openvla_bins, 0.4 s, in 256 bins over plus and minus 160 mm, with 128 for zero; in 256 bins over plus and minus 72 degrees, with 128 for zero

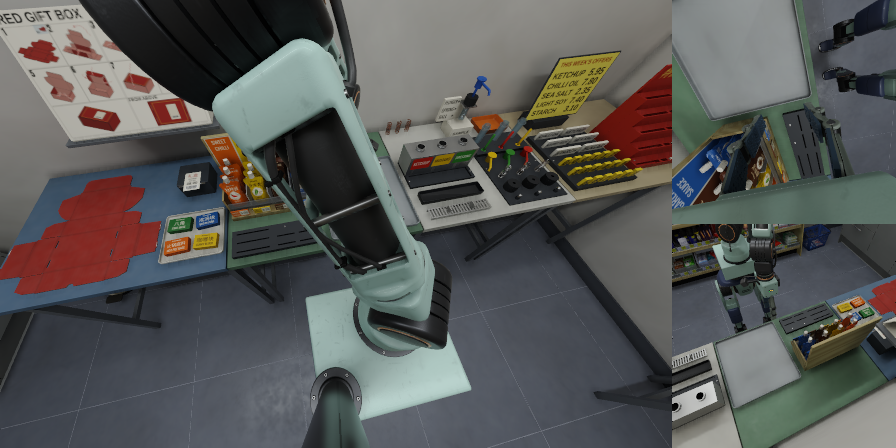R 4 -112 685, -1 46 89, 21 87 -45, 70. Base. Camera 758, 0 -50 -87

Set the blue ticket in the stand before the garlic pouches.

152 116 134 128 128 128 129 128 128 128
